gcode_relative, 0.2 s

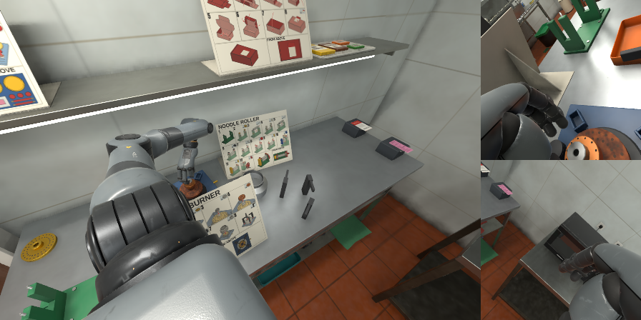R 510 -330 586, 0 0 -100, 100 0 0, 96, tips 17 -13 122, 29 106 123, 6 107 125, -18 107 121. L 231 665 146, -1 0 -100, 68 74 0, 47, tips 17 -15 123, 26 -78 125, 6 -78 124, -13 -41 66. Base. Head 54 43. Camera 98 67 767, 43 60 -68, 81 -58 0

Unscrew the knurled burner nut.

T2 G91 G1 X0.2 Y-0.1 Z-13.7 A0.0 B0.0 C0.0 S39.1
T2 M100 (thumb) 0.0 -1.0 0.0
T2 M100 (index) -0.2 2.2 0.0
T2 M100 (middle) 0.0 1.7 0.0
